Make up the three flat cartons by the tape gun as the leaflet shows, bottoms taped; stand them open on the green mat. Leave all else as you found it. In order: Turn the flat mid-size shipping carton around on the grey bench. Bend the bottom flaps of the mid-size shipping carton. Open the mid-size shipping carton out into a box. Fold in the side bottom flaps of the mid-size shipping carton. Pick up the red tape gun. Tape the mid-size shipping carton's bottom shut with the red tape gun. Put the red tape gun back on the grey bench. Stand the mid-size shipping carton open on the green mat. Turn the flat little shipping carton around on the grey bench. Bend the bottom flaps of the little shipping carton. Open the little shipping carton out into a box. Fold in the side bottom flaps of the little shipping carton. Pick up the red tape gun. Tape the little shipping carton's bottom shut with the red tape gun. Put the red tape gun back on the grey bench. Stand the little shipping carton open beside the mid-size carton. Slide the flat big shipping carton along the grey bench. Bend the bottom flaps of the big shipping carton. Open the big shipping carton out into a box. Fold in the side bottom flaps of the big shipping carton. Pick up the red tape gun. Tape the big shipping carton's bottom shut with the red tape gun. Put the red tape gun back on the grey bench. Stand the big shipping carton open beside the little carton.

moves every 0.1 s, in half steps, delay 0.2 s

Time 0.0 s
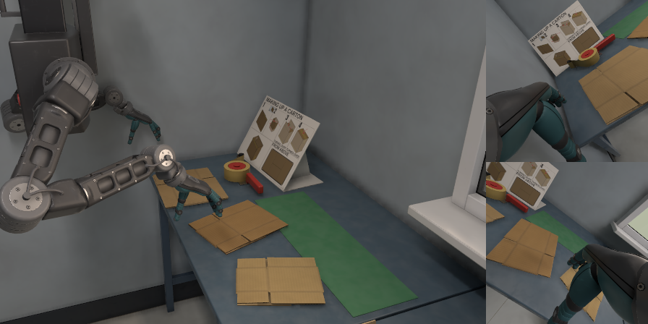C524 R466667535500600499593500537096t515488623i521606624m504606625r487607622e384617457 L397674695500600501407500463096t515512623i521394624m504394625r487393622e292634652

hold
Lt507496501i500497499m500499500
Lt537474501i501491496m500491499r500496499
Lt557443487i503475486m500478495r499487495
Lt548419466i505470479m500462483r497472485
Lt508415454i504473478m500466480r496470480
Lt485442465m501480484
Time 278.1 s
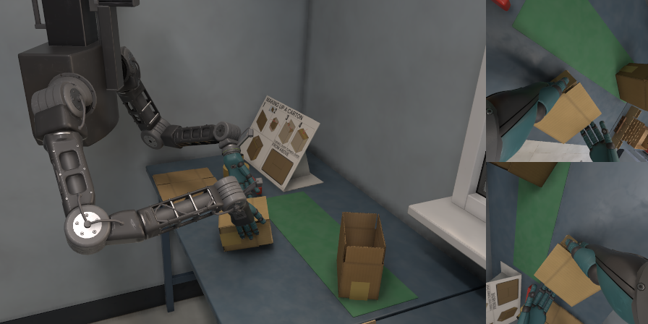C524 R500668555500514599531594487031t556604574i527644596m505655600r482645597e411642473 L499669580506513401471405486031t555396575i527357597m505344599r482354597e415658673

R482482495513500465500i500499501m499501496 L488482503488510464500m500507507
R484486494513498465500i500499501m499499499 L490486503488510464500i500498497
R488490495513498465500m500498502r500498502 L494488502488510464500m500507507
R493494498510496464500i500497503m500498504 L499492502488512464500
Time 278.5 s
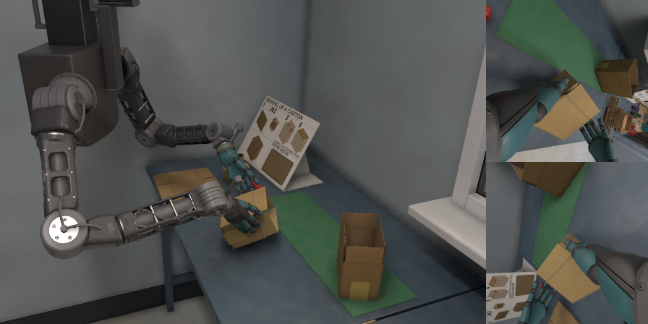C524 R496663552504506600554584493032t556604574i527646594m504657595r482646596e399642469 L496664582502506400447415494031t555396575i527355596m504345600r482355597e408658677

R498498499508496464500i500497504m500498505r501497503 L502498501490512463500i500498498m501506507
R501502498508496464500i500496505m500497505r501497504 L506500498490512463500
R507506496508496464500i500496505 L509506495490510465500
R512510499506496463500i500497503 L513510496490510465500
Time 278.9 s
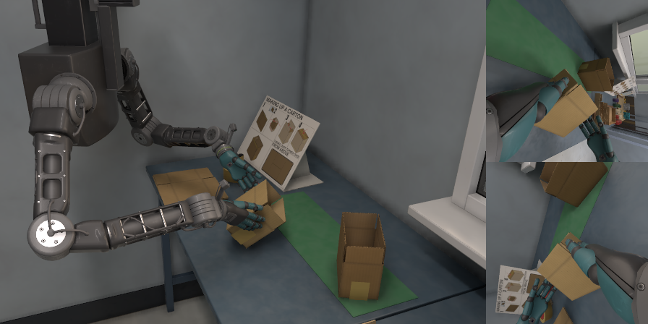C524 R495663551504502600574568496032t556604574i527645595m504657597r482646596e391644470 L496663583495501400427432503031t555396575i527355596m504345599r482355597e404658680

R518514499506494463500i500497503m500497504 L519514494490510463500i500501500m501508510
R523518500504494463500i500497503m500497505 L525516493491508463500i500501501m501509510
R529522498504492462500r500497503 L530520489493506462500i500501502m501510511
R532524497502492462500m500496506 L534524486493508462500
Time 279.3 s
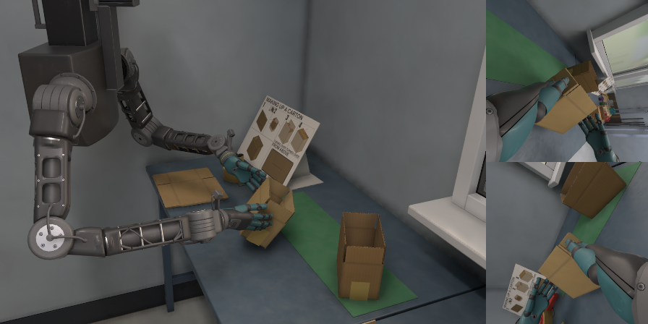C524 R498665548502499600589546498031t556604574i527643597m504656598r483645597e388650477 L500666583490499400412453509032t555396575i527356596m504343598r482355597e404658680

R541528499502492462500m500494508 L537528483493506462500m502511511
R548530499502492462500m500493509 L543530482493504462500i499500500m502511512
R554530499502492464500m500492509 L546530480494504464500i500500499e539506435
R559526504501494468500m500491509 L552526477495502468500m501511511e552496441
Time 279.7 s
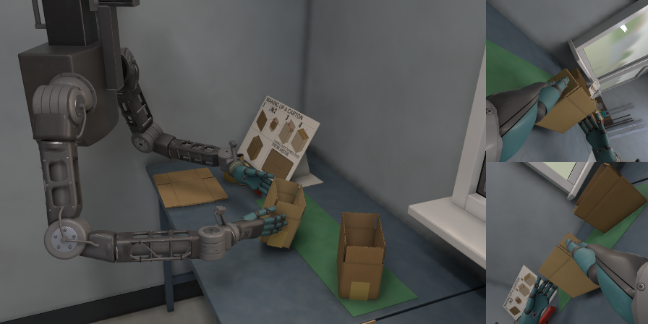C524 R506671546501500600598520499030t556604574i527643597m505656599r483644598e392657489 L508672582490500401403478510030t555396575i527356597m504345600r482355597e406661670

R568516512501496481500m500492509r500499501 L560516477498496480500i500501500
R571508515500496494500i499499501m500493507 L561508474498490492500i500500501m501511511
R573504516499496498500i499500501m500494507 L563504472498488499500
R578504517500498500500i499500500m500494506r500500501 L566504471500488500500
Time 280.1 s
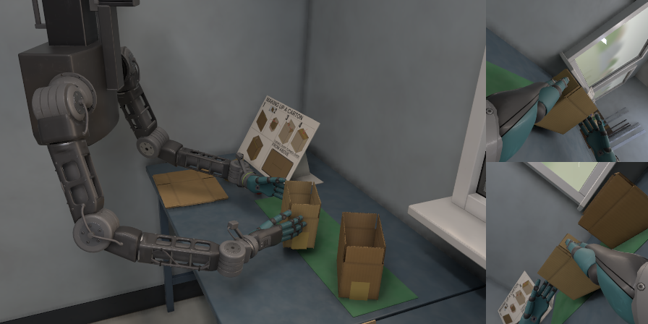C524 R519677545502500600600502498030t556604574i527642598m505655601r483644599e406659501 L520678580495501400400496505030t555396575i527357597m505346601r482355597e414662658

R580502519500500500500m500493508r500500501 L569502474500486500500i500501500m500511511
R576500518i500495505r500499501 L566500475499488498500
R546500516500496500500i500500499m500493508 L538498479499494498500
L512496484i500499499
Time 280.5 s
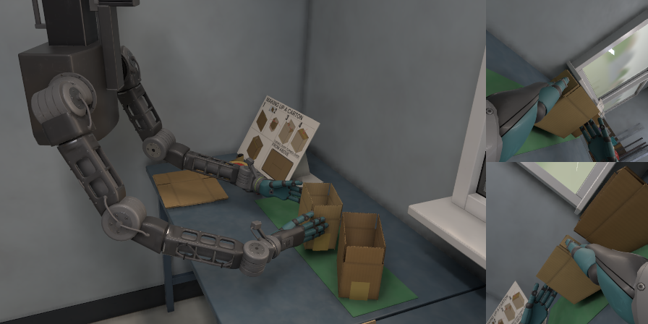C524 R536678547505500600600502495029t556604574i526642599m504654601r482645598e422654506 L535679577510501400401496490029t555396575i527358599m504346601r482355597e422659647

Ri500502496m500495505 Li500498497
Ri500502496r499501498 Lm502511512
Ri500502496 Li500497496
Ri500502495m500494505r500502497 Li500498497
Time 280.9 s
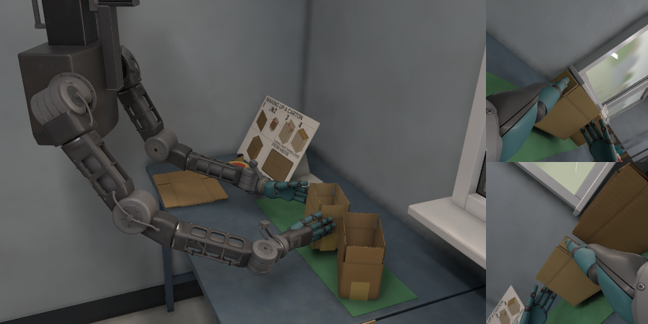C524 R540678547506501600600502494028t556604574i526641600m504653602r483643600e429650509 L539680576514501401401496486029t555396575i527358599m504346601r482355597e425658643

Li500497496m501513512
Rm500494506r500502497 Lm500514513
Ri500500501m500495506r500501497 Lm500513511
Ri500500501r500501497 Li501497496m500510509
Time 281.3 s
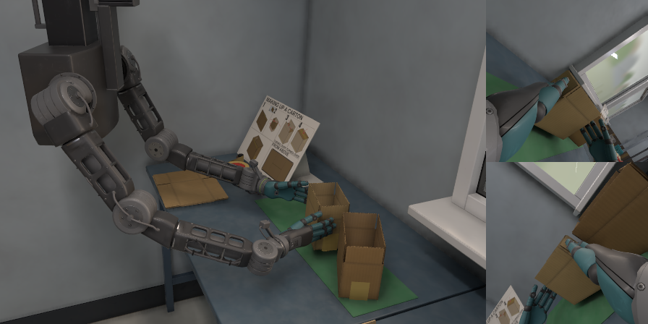C524 R540678547506501600600502494029t556604574i526643596m504654601r482644598e429650509 L539679576514501401401497486028t555396575i526358599m505347603r482355597e425658643

Rm500493508r500502496 Li501498497
Ri501500500r500502495
R498502513500494500500i501501500m500492509r500502495 L499500488m500509509
R501512518500498500500r500503494 L505510488i500497496m500509508e525488501
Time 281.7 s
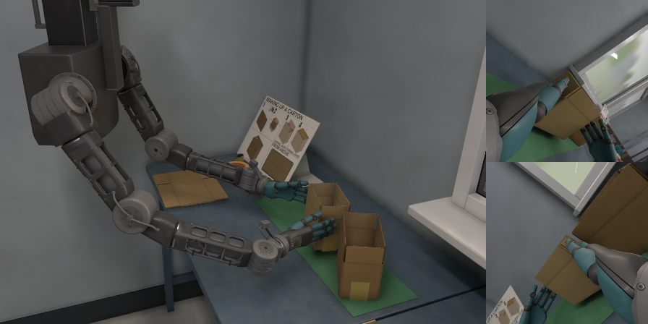C524 R540678547506501600600503494030t556604574i526644596m504655600r482646597e429650509 L539679576514501401401497486028t555396575i527358599m505349604r482355597e425658643

R504520522502502499500i500499502m500491510r500504493 L510518491m500508508e532484501
R504522522502502499500i500498503m500490511r500504493 L509520493e532484497
R501520516502500499500m500489512r499504493 L506516492i500498497e527486494
R499514511i499497503r500500499 L502512491m501509509e522488498
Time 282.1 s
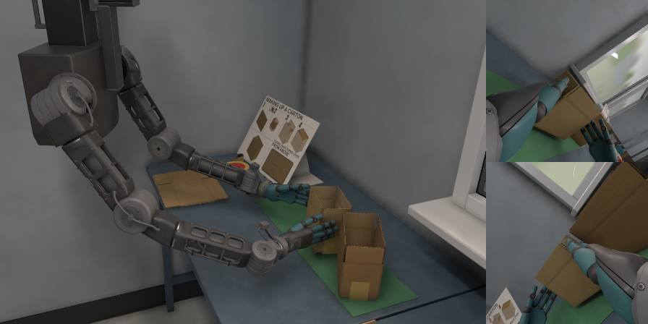C524 R542681549511501599599502489031t556604574i527645595m504656599r482648594e429651510 L541683576514501401401497486029t555396575i527358599m504347602r482355597e427657643

R498510507500496500500i499496504m500489511r500499501 L499508496499506498500e515492502
R499506502500496500500i499497502m499489511r500499501 L497506505500502500500i501497496
R498504499500498500500i499500500 L499502511498500501500m498508508
R498500494502500499500i500502498r500502498 L498500515498498501500m498507507
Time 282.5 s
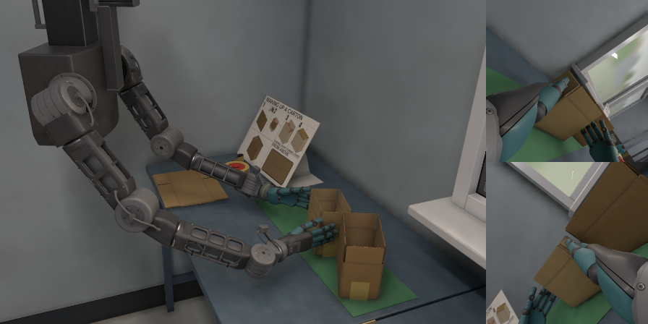C524 R542684549514501599599502486028t556604574i527642599m505652603r482646597e430651512 L541685576514501401401497486028t555396575i526358599m506348603r482355597e430655643

R500500492502502499500i500502498r500502498 L499500513i500497496
Rm500495505 L498500509500500500500i500498497m498504504
R499498498m500501499r500501498 Lm499500500
L501500502m499497497
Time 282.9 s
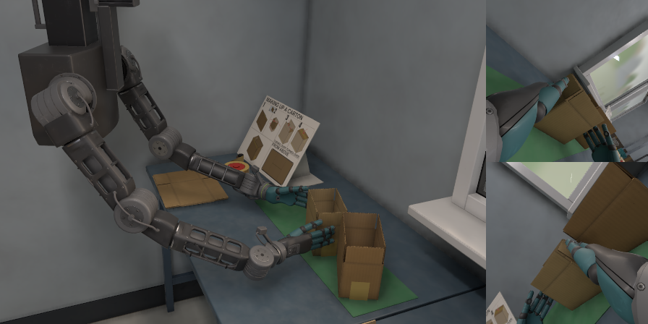C524 R542685547516501599599502484025t556604574i527643597m504645611r482646596e429651512 L541686579516501401401497484025t555396575i527357598m504355610r482355597e428656644

Rm500504496r500499501 Li500497496m500496496
Rm500506494 Lm501494494
Rm500506493 Lm501495494
Rr500499501 Lm501496496
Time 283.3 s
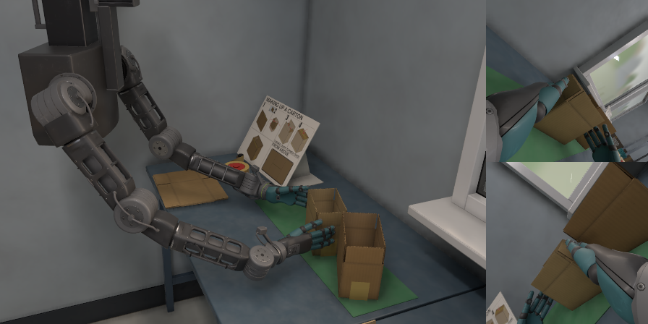C524 R542684547515500599599502485027t556604574i527643597m504648608r482646596e429651512 L541686579516501401401497484026t555396575i527358599m503352607r482355597e428656644

R499500498m500502498 Li500498498
hold
Li500498497
Li500498498
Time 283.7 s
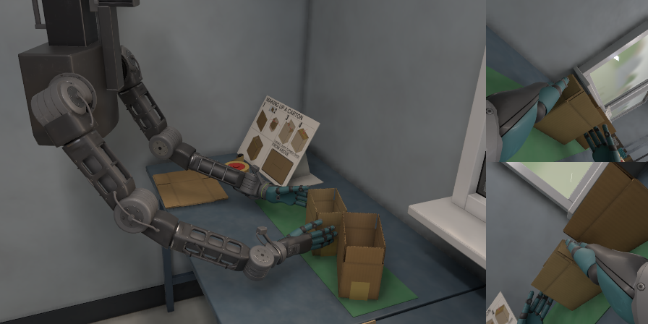C524 R542684547515500599599502485029t556604574i527643597m504653602r483645598e429651512 L541686579516501401401497484030t555396575i527357597m505346602r482355597e428656644

R498500501 L498500501i500500499
R473500501500502500500 L475498499500498500500i500501501
R443498504500504500500e416544483 L443498498500496500500
R420502504500506500500e398546479 L415500495500494500500
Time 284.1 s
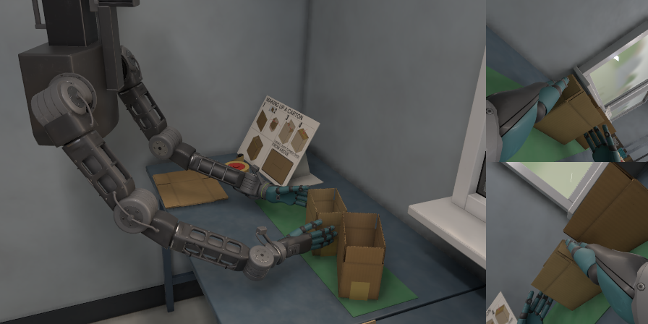C524 R541684547515500599599502485029t556604574i527643597m504653602r483645598e429651512 L541685579516501401401497484030t555396575i527356596m505346602r482355597e428656644

R419504500500506500500 L410498492500494500500
R433508492498504499500 L416496491504504499500
R446516486494500495500 L418498490509518495500e452508557
R455524480490496495500 L413500487514530492500e475498574
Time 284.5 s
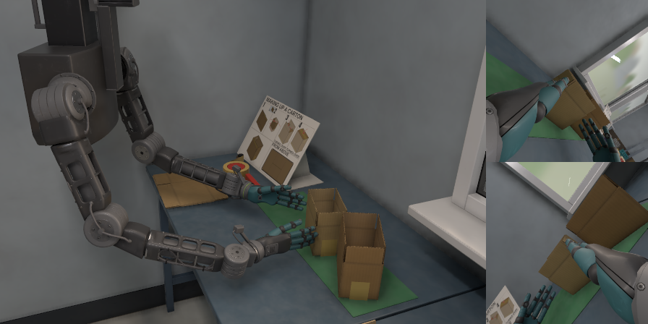C524 R526684547519502598598502481029t556604574i527643597m504653602r483645598e410660508 L524685578520502402402497480030t555396575i527356596m505346602r482355597e411663649

R460532476488494493500 L408502483519538493500e492490579
R466532474486494494500 L407504479521546492500
R471530477484494496500 L411506480521548492500
R476520488481494499500 L417504480521548494500
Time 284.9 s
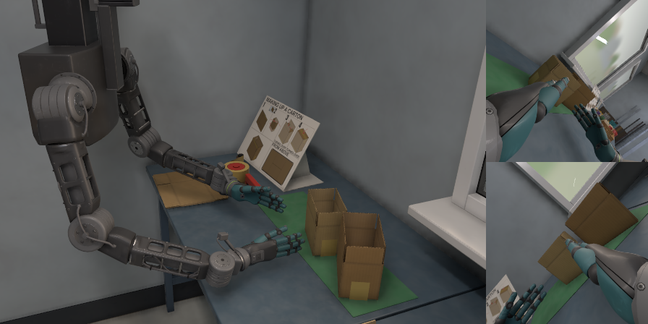C524 R516690542517509598598496483029t556604574i527643597m504653602r483645598e401662506 L504685575498513401400503503030t555396575i527356596m505346602r482355597e404663663

R477512498480494502500 L423502478526546497500
R481498514479492506500 L436500479526546497500
R487484529477490513500 L447502482526546497500
R496470543474490518500 L462500482523544493500
